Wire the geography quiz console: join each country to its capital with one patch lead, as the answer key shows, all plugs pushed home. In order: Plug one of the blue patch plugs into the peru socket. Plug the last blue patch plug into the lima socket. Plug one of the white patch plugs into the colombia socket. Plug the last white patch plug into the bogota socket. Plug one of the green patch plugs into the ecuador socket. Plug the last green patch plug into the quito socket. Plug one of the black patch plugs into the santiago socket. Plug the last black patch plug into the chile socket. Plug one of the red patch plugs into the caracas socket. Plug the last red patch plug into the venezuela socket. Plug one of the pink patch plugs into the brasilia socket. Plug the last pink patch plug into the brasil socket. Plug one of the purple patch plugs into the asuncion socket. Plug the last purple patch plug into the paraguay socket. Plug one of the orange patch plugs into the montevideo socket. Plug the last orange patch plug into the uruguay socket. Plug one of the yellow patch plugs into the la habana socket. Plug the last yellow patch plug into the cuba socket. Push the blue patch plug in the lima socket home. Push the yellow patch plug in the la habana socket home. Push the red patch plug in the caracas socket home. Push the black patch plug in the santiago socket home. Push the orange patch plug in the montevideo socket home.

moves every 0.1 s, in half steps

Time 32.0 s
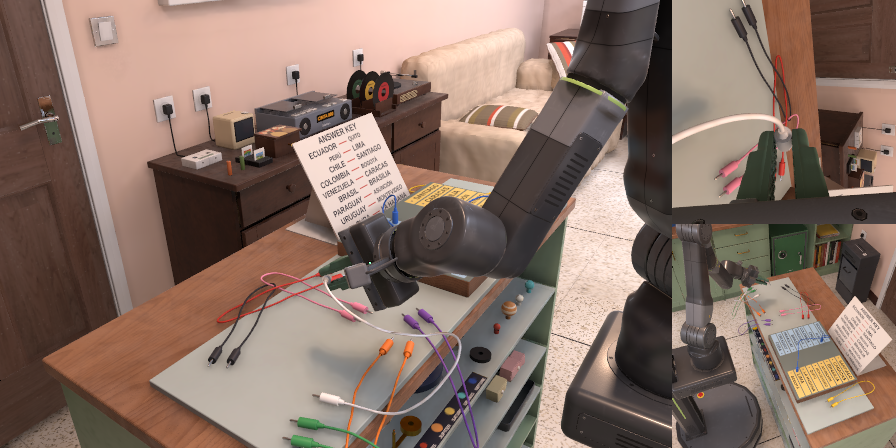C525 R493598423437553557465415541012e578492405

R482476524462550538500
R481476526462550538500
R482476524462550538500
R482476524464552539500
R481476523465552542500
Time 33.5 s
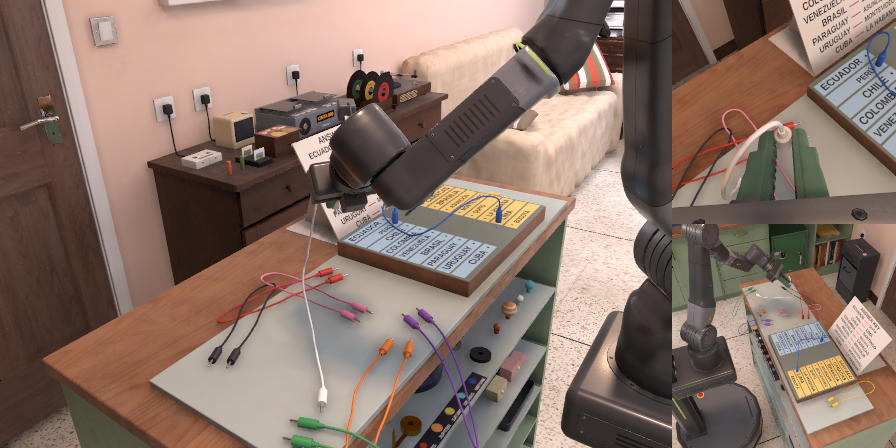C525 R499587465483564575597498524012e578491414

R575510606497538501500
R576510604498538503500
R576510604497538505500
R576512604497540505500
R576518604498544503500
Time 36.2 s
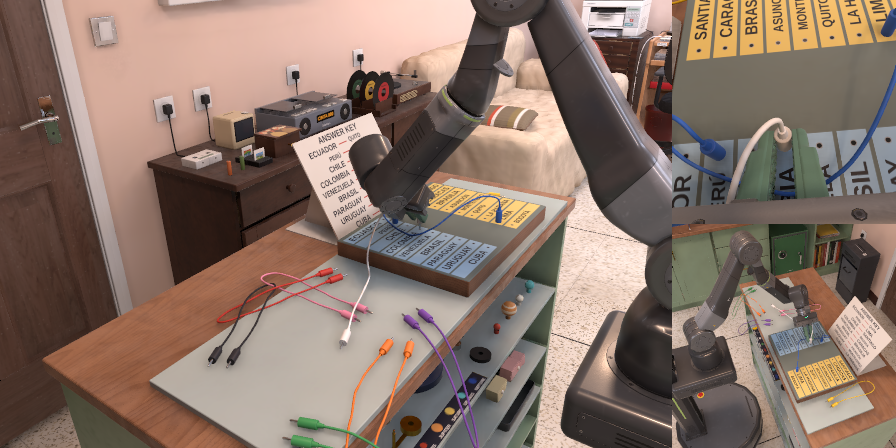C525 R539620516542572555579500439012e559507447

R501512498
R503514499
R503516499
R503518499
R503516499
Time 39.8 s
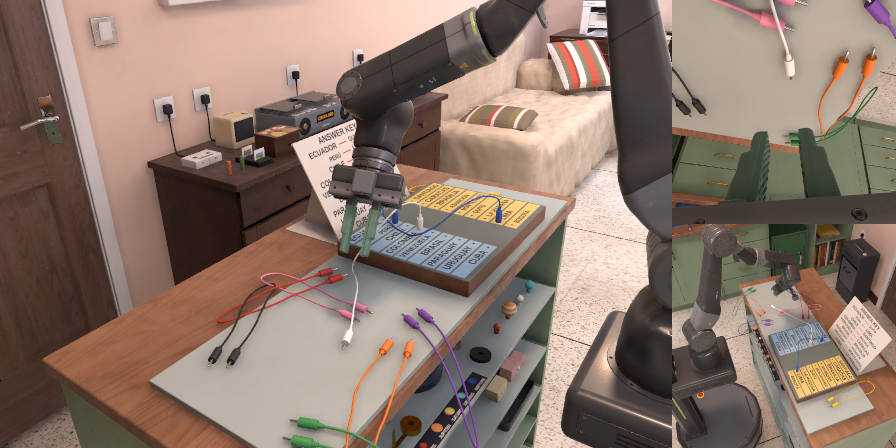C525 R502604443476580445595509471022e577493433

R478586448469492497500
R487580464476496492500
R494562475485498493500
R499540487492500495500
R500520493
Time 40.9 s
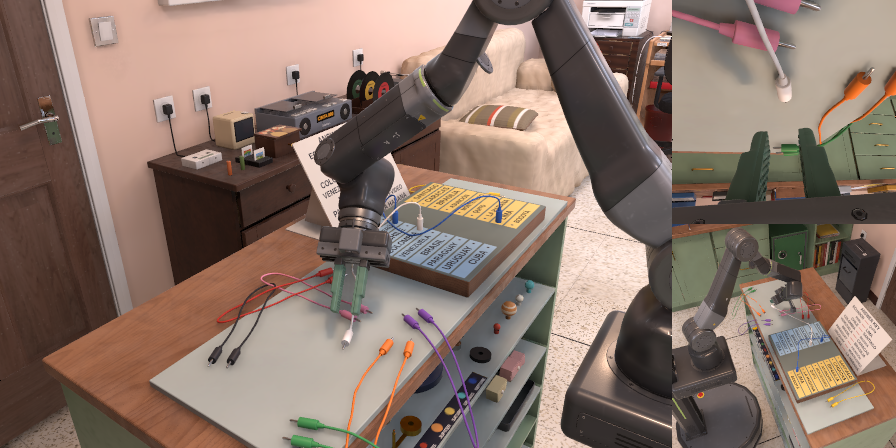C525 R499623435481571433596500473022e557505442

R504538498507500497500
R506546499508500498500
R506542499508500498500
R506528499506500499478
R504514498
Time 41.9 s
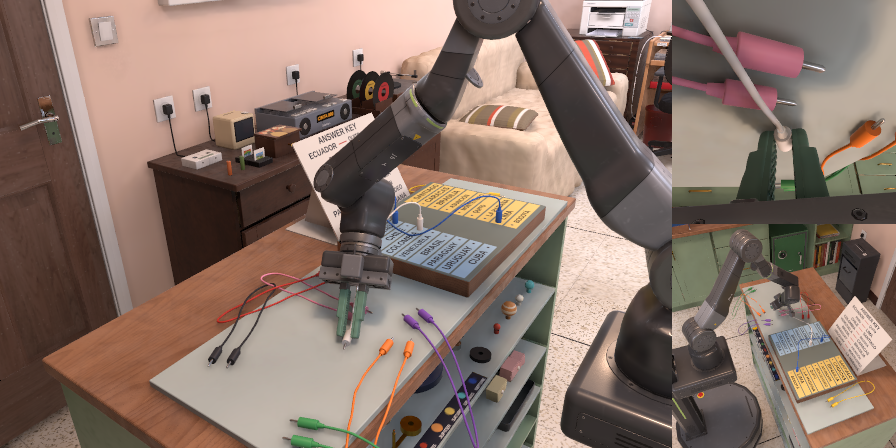C525 R500633435483576437596500473012e552509442

R500490500
R502480501502498501500
R505462503504490509500
R507446507506480520500
R512436515510466532500
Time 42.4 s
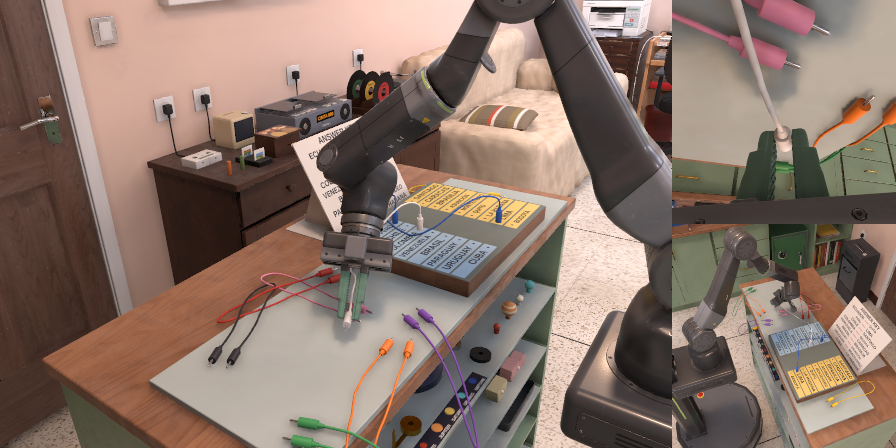C525 R501623436481576438598512485012e558505440

R514432518515452545500
R515434521518446551500
R517436522519446549500
R520436524521446549500
R524438529521448549500
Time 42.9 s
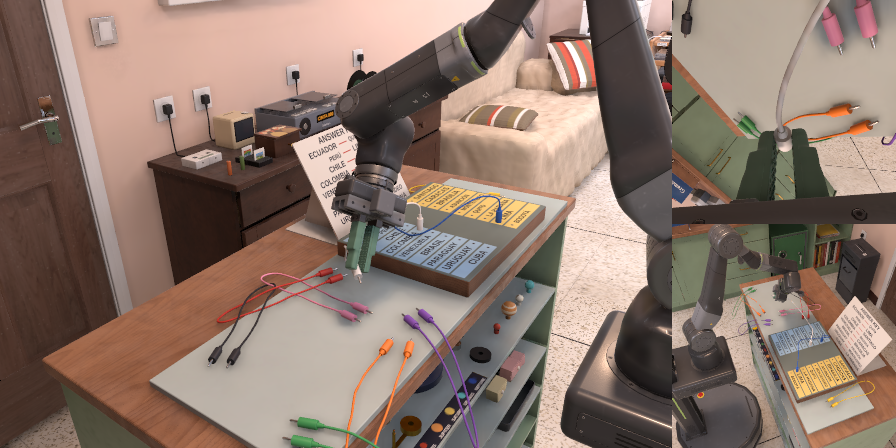C525 R505605442476577442576553538012e573496437

R546446547521450549500
R567454566524452545500
R586466577522460540500
R596480584520470532500
R600486589520476529500
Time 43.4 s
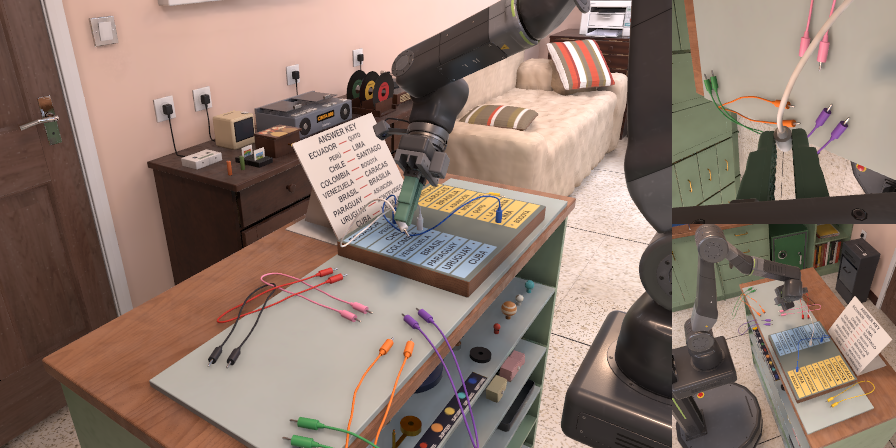C525 R526596463467578447533562571012e590490437

R601486587521476527500
R601486587522478525500
R599488588524478526500
R599488588526476526500
R599490588527474524500
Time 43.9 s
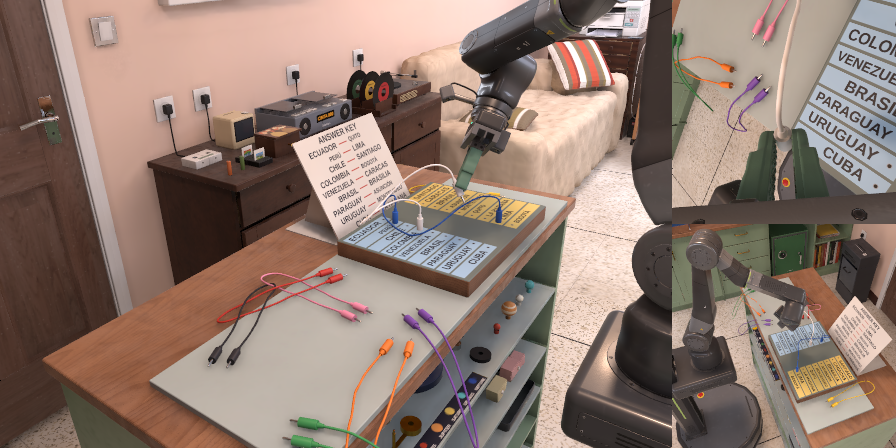C525 R554592487457579456499548588012e602488441

R597498586526466526500
R592508583525456528500
R581518574521448530500
R572528566519442531500
R565534562517440534500
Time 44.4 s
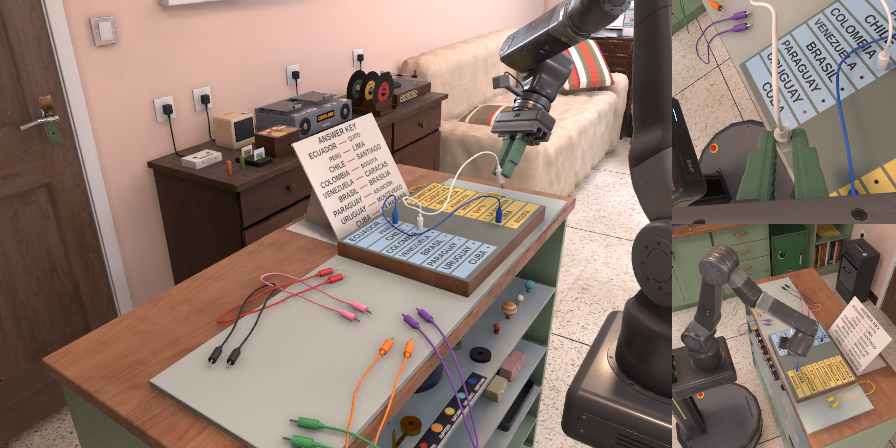C525 R578596508455575451447522582012e606494459

R563538558515440536500
R550558545514452530500
R535576531511466524500
R517574515506482513500
R505560503
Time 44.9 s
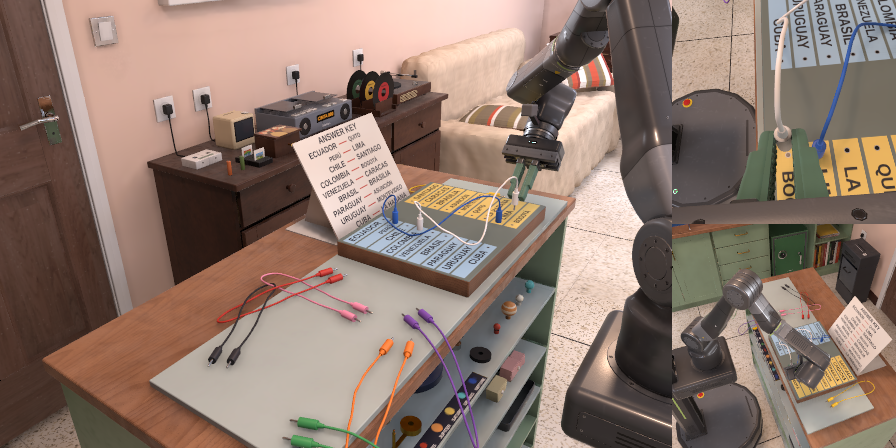C525 R588613518457570443421500561011e608507482

R500540496503500499500
R500524496
R499510497
hold
hold
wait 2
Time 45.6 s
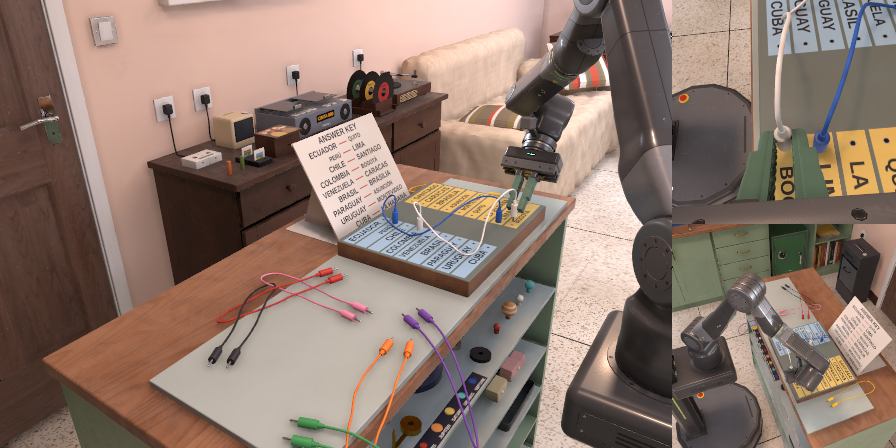C525 R588618518457571444421500561011e607510485

hold
R500498496
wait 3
R499502497
R498506496499500502500
R499508497
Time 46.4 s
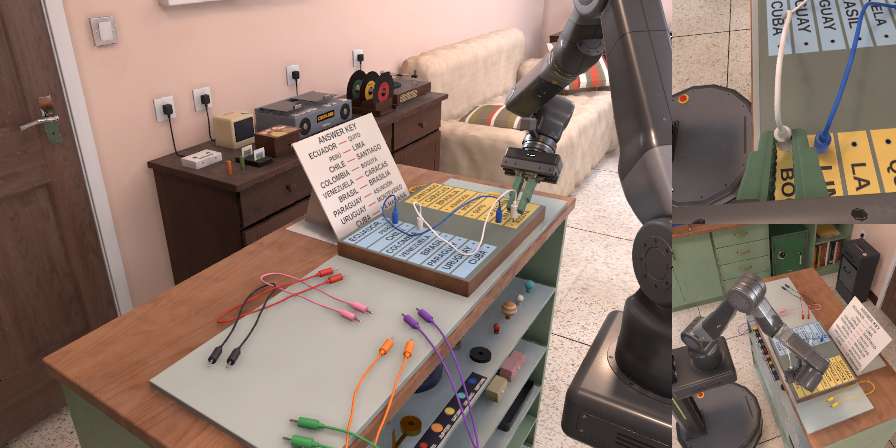C525 R587619517457570444421500561011e607510485

R501510498
R499512497
R499514497
R500516496
R499518494
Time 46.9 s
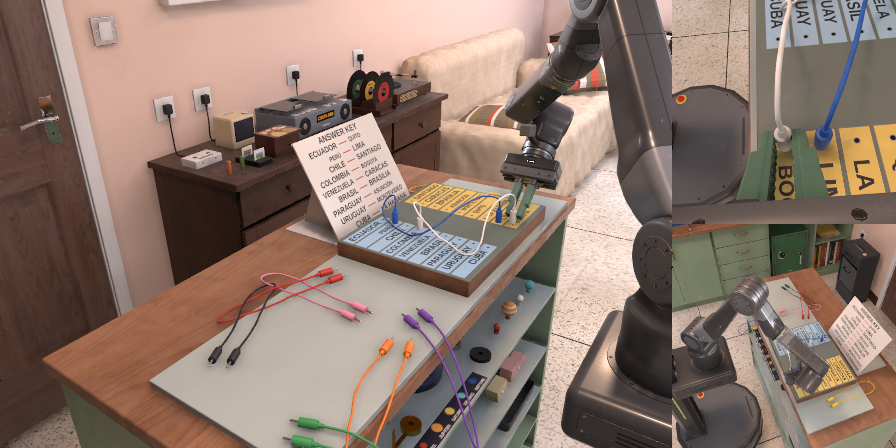C525 R587622517456570443421500561011e607512487

R499516494
R499516494
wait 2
R500504496
R500500496
hold
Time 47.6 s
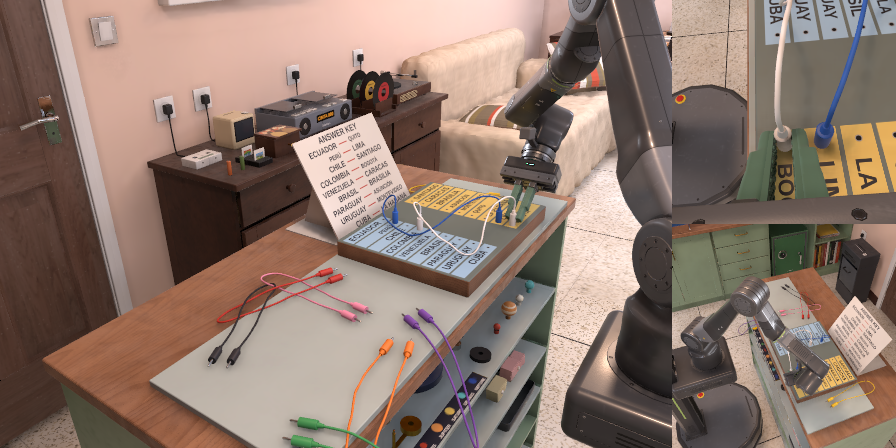C525 R587624517456570444421500561011e607513488

hold
R500500496501500498510
R500500496500500500508
hold
hold
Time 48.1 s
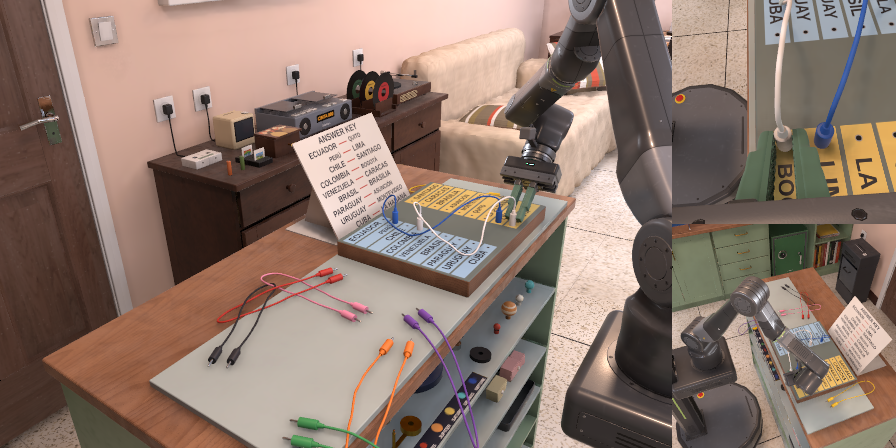C525 R587624517456570444421500561012e607512488

hold
hold
R503494502
R510486511
R514468518506498494500
R520444524514498485500
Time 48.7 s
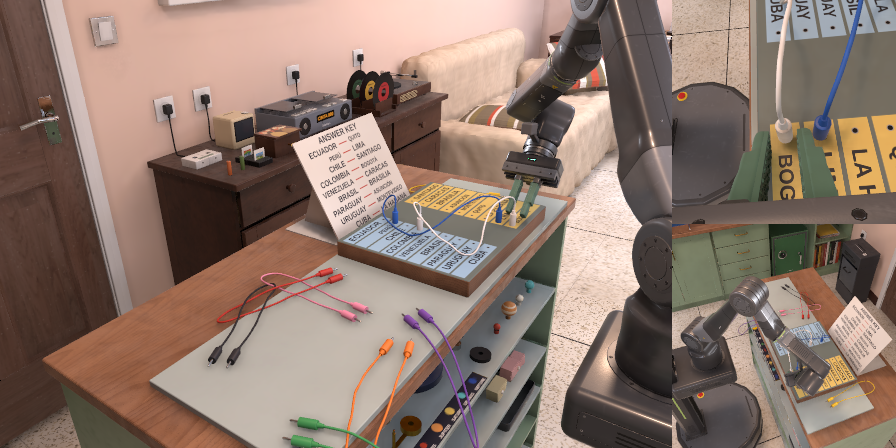C525 R589620520458572444420500561019e608511487

R516414519527498472500
R509390508544498459500
R490390482553492453503
R467410451552482450500
R444442427544472452500
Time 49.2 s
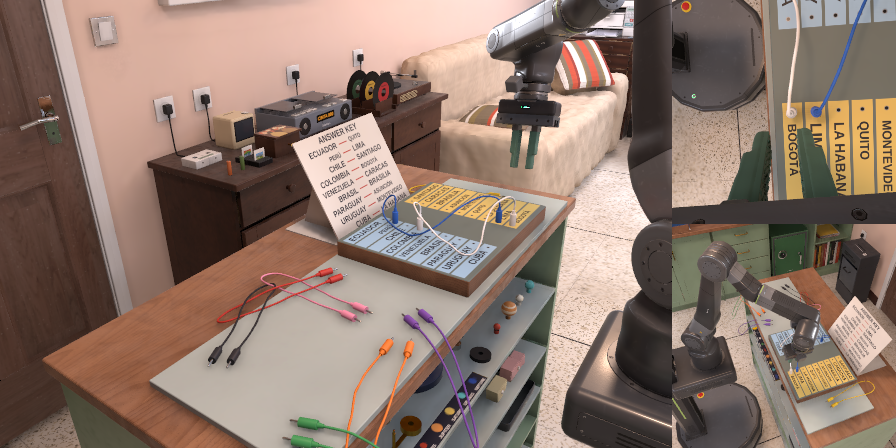C525 R590596520488595473419506558019e603491452

R428474408535464458500
R423496400531456465500
R422502399531450472500
R422504399532446480500
R422504399533442485500
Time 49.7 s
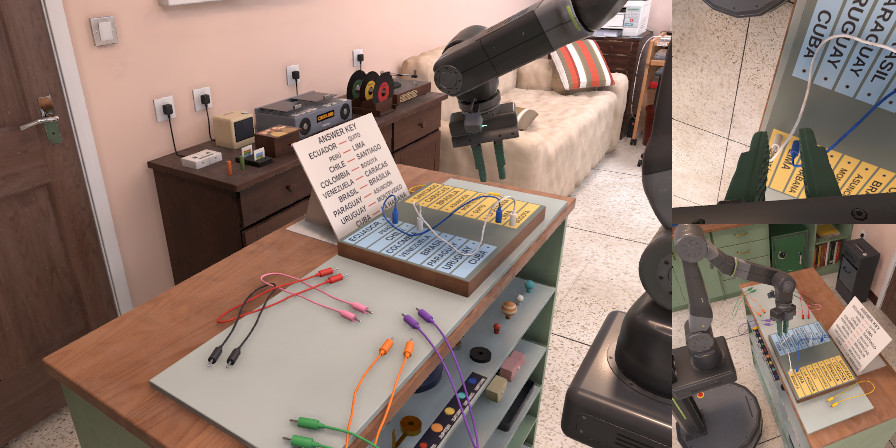C525 R567592492526595516405523522022e603485425

R422504399534440491500
R420504398534438498500
R416506396530436505500
R417506394527436510500
R417506394522438514500
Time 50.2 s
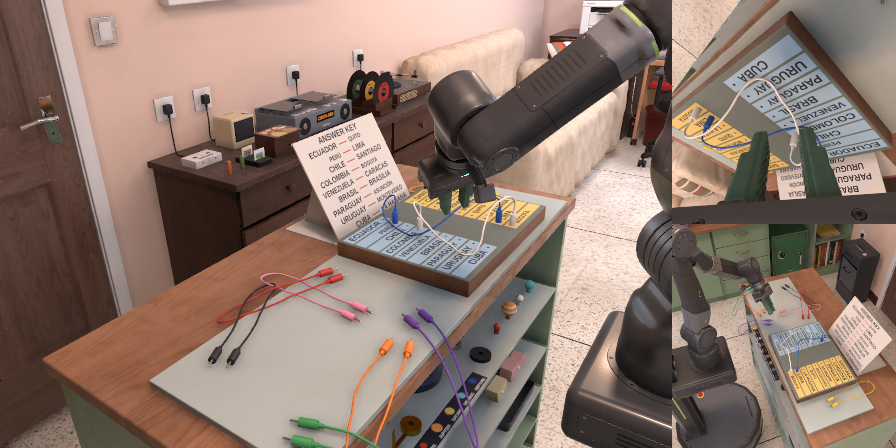C525 R544592463505582557407525472022e608484415

R417506394518442516500
R417508394513448520500
R416508396508452521500
R416506396503456521500
R417506394499462521500
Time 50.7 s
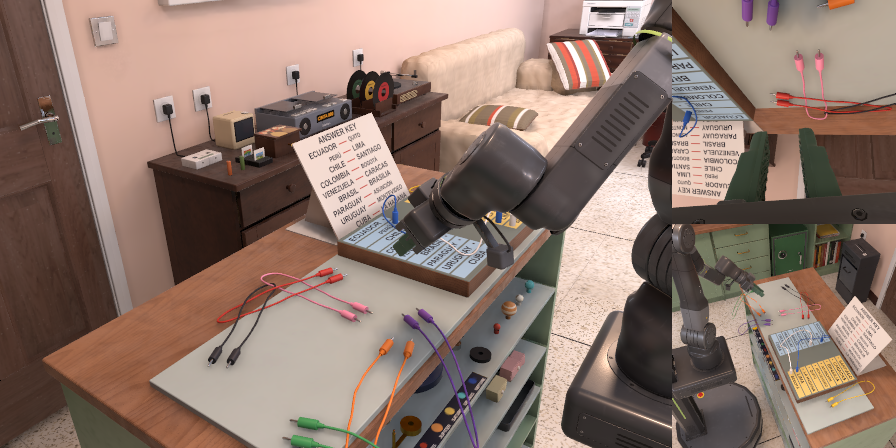C525 R520594433461571559428516433022e602485411

R416506396496464521500
R418506397492466521500
R419514400489470517500
R421528404490474513500
R428548415490476505500
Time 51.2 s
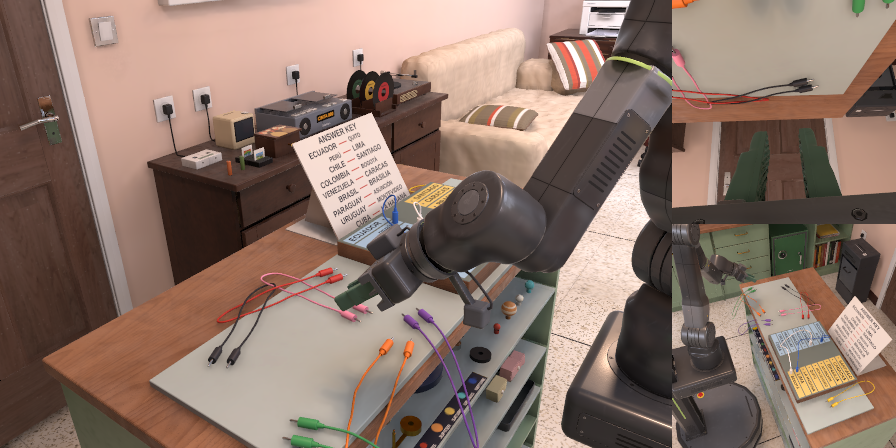C525 R498597404434564539450501414022e588489403

R445572437492482497500
R461586457495488492500
R472582473496490491500
R481564486498494492500
R490542494499496494500
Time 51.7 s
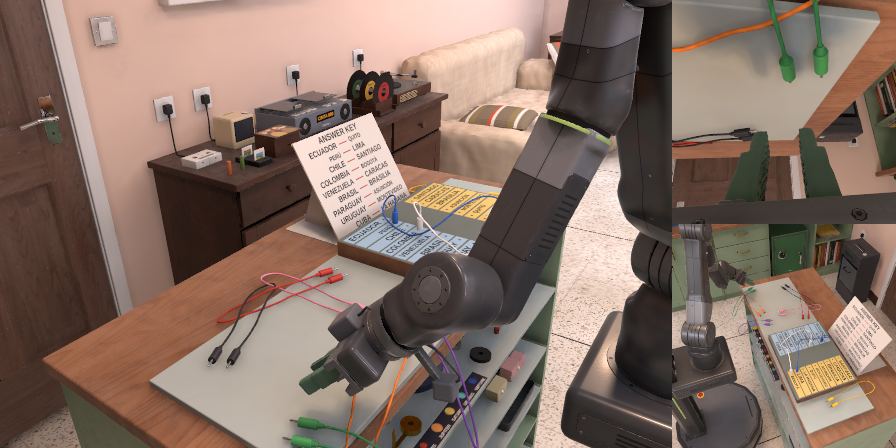C525 R488616391434569529460500408022e567498395

R496522495
R498510499
hold
hold
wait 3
R502498504
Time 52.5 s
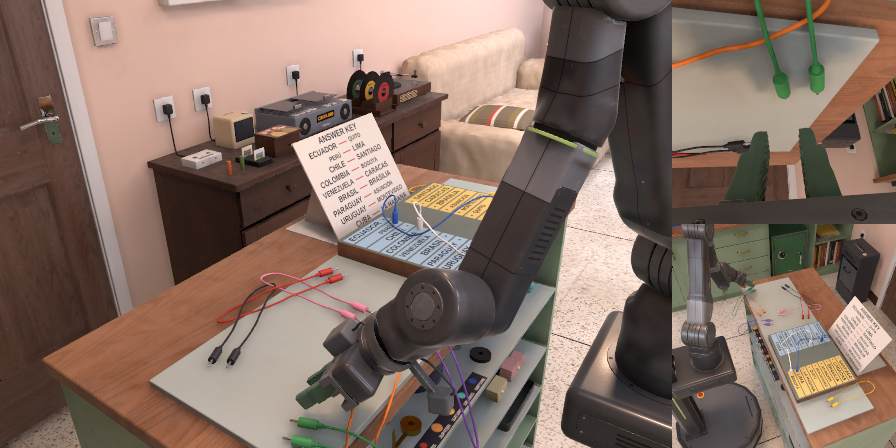C525 R487621390435571528461500408022e564500394

R503498507
hold
hold
R500506500498496496496
R500514500496494491500
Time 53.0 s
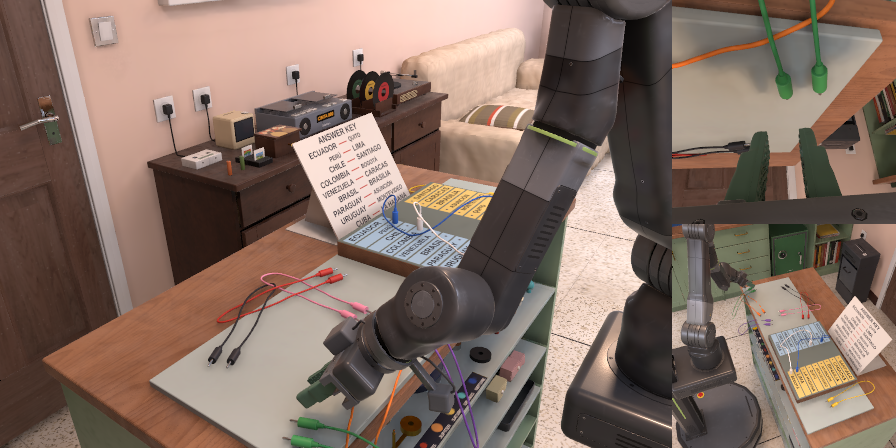C525 R487622391435572526463500407022e563500395

R500524500496494491500
R500532500497494493500
R500534500
R502530501498498499500
R502524501
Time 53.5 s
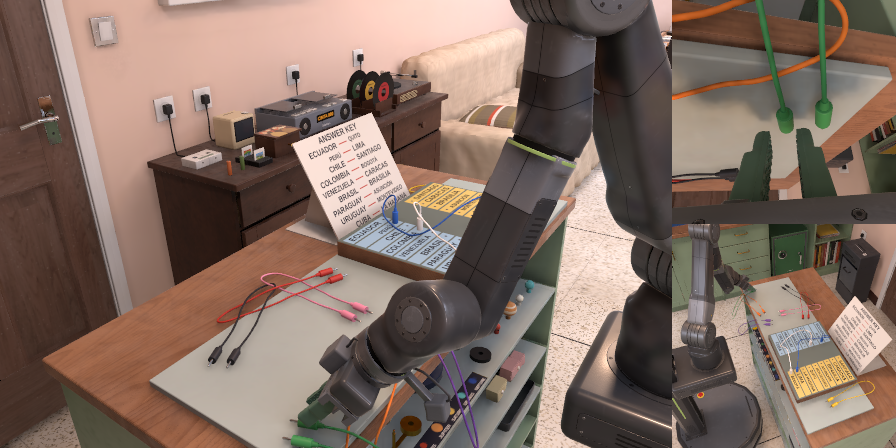C525 R487630390438576522466500406018e557504396

R502518501
R502512501
R502506501500500500482
hold
hold
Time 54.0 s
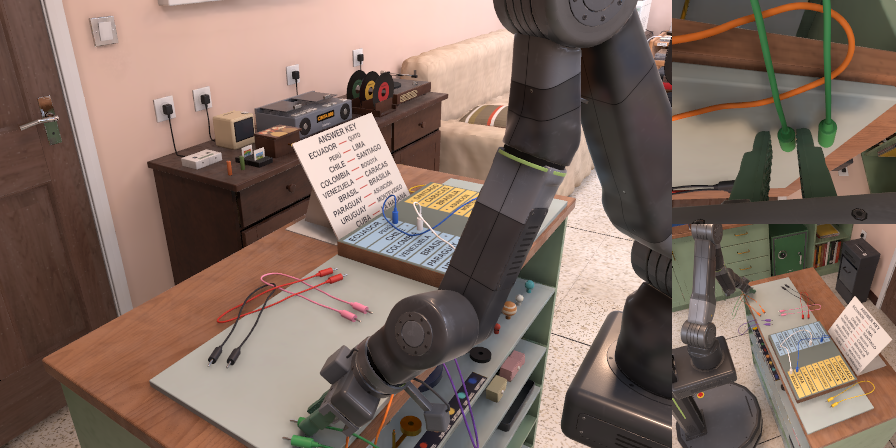C525 R487633390438576522467500406018e554506396

hold
hold
hold
hold
R502490501
R502480501499502502500
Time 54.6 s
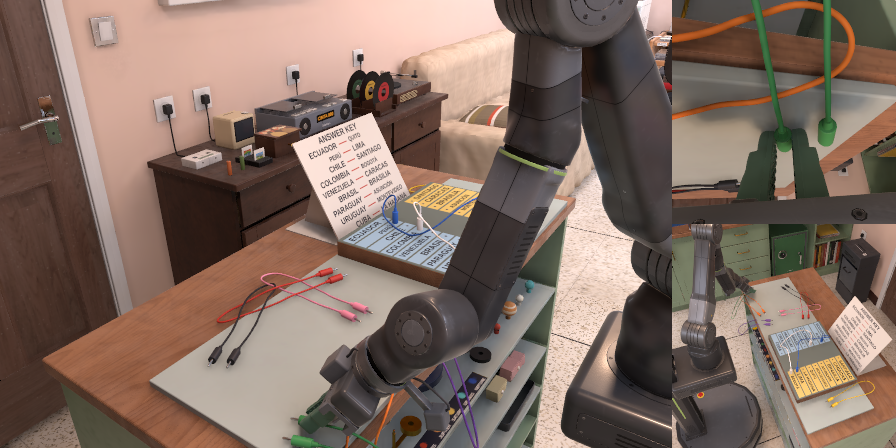C525 R487633390438576522467500406012e555505396

R502464504494510506500
R503450507486522510500
R504442512474540519500
R507440516467552527500
R508442517463556529500
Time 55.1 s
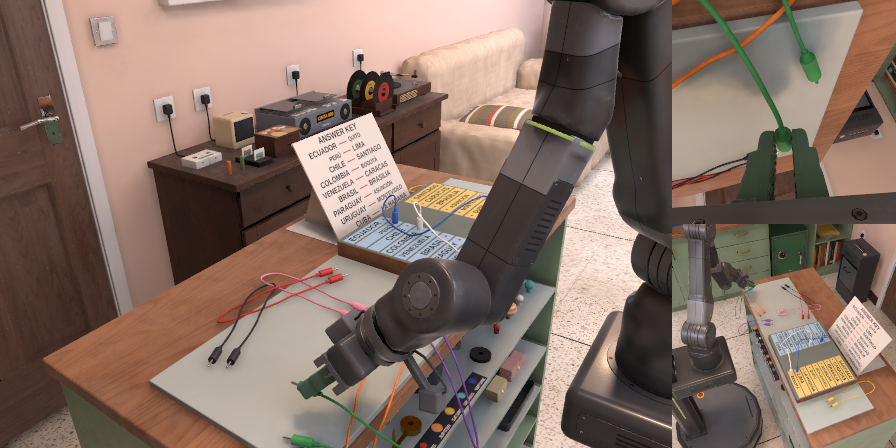C525 R487619393435571526443477421012e565499397

R507444516462556531500
R503448518461556532500
R499454521459556531500
R492458524459554531500
R489462526461554532500
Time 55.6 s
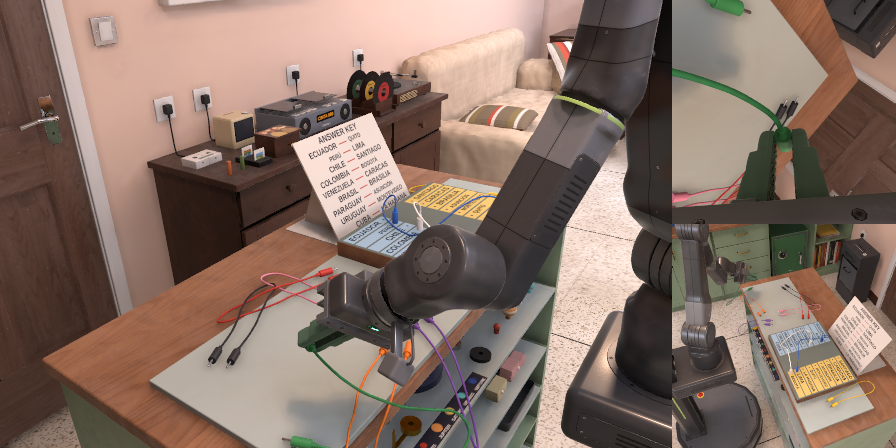C525 R487606398432563537427436475012e574494398

R486466527461556532500
R483470527459556531500
R480472528461556532500
R479472529461556532500
R479474527462554535500
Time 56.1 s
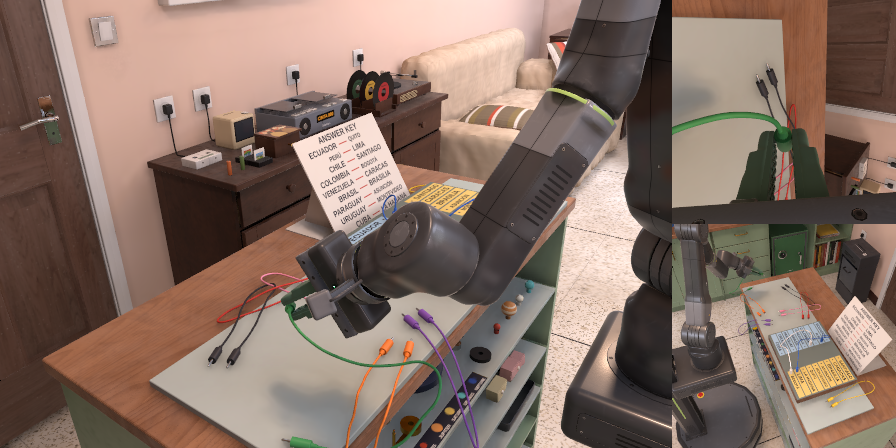C525 R482597405436559550455419538012e574494398

R479474527462554535500
R479472527462554535500
R480472525462554538500
R480472525462554538500
R477472526463554536500
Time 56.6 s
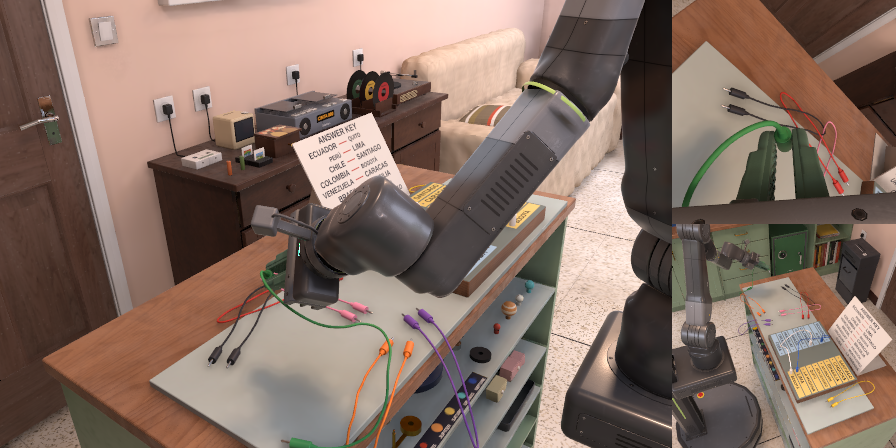C525 R476591412444558559507432573012e572495398

R477474526465554537500
R479474527464554539500
R483474532464554539500
R490476543468554536500
R508484571474554531500
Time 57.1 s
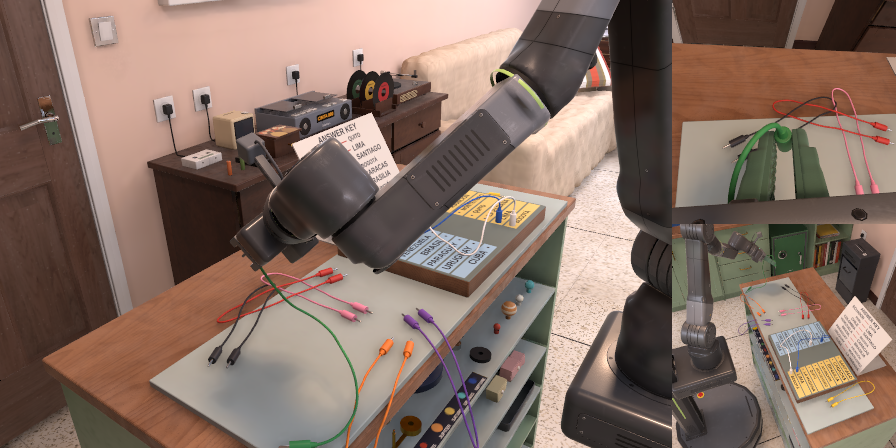C525 R470583421457562566570477568012e569496399

R528492595479552522500
R546500611488544511500
R556508615496536502500
R560512615498532499500
R562512616498532499500
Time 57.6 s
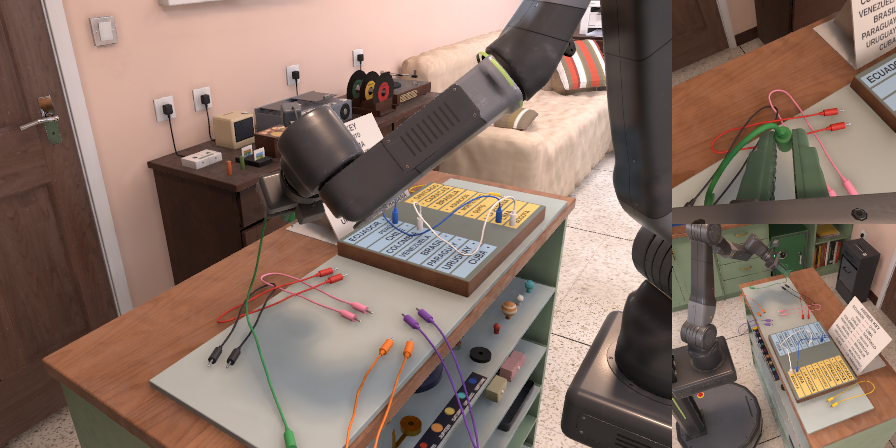C525 R482585451478565572593492536012e570495409

R562512616497534501500
R561512618499534502500
R561512618499534502500
R560512615498536503500
R560512615500538504500
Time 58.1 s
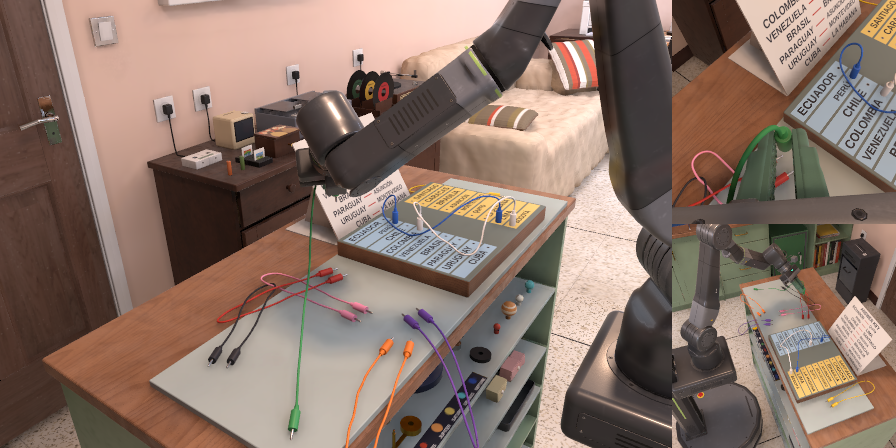C525 R498588483502567574600494503012e568495422

R557512616500538504500
R553516618500540504500
R548522620500544504500
R538530620500548504500
R530540618498550503500
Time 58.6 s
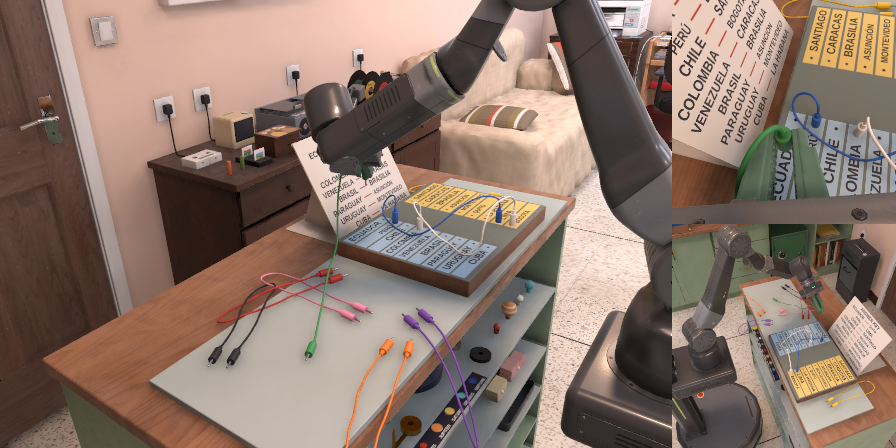C525 R512594517528569567592499462012e560503439

R525560600498544503500
R521580577501534503500
R513592539501518503500
R510592506
R517558485
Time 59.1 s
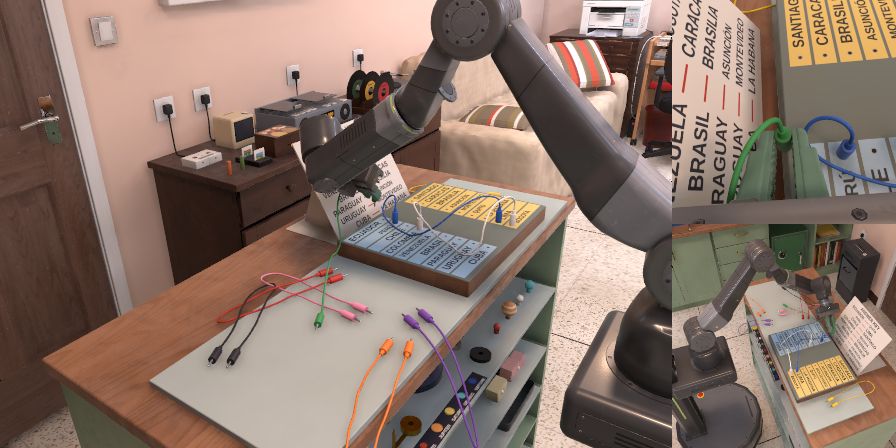C525 R517616533543570556579500439012e548519455

R524522477
R519504481
R512500489
R506500494
hold
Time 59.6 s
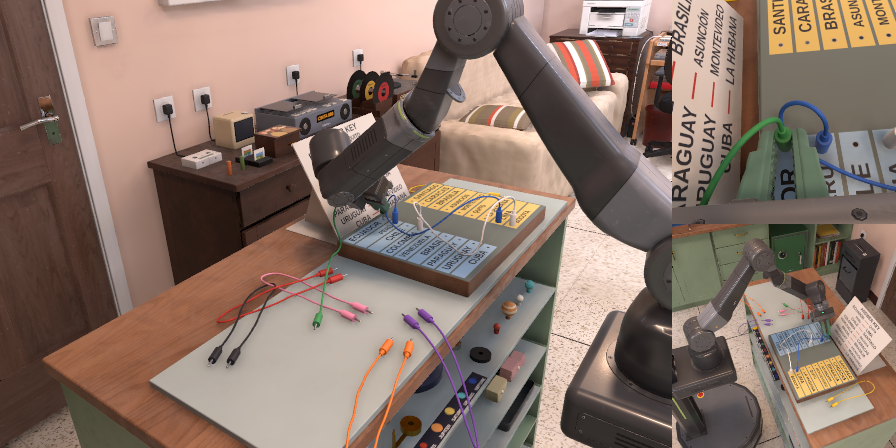C525 R521619530543571557580500440012e549517454

hold
hold
hold
hold
R502498497
hold
